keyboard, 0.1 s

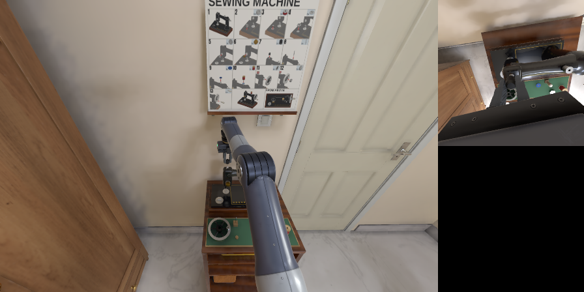R 48 508 657, 0 100 0, 99 0 16, 21. Base. Head 0 32. Camera 810, 0 53 85, 100 0 0

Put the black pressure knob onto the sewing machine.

> f3 s1 x10
